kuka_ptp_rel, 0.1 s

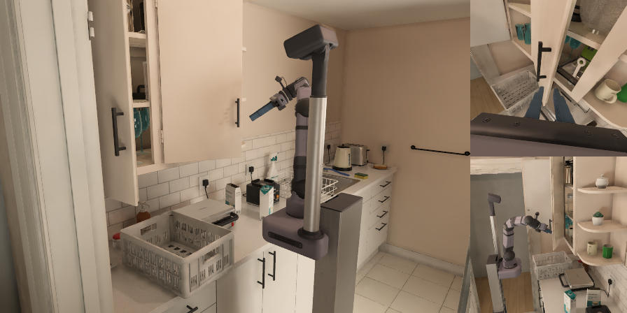R joints 55 4 74 57 104 94, 420 -125 629, 60 57 -56, 70 -71 3, 25. Torso joints 985. Camera -568 1097 782, 65 -73 -21, -74 -67 0

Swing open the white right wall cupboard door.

PTP_REL {A1 -0.95, A2 4.14, A3 -4.13, A4 1.28, A5 0.47, A6 0.14}
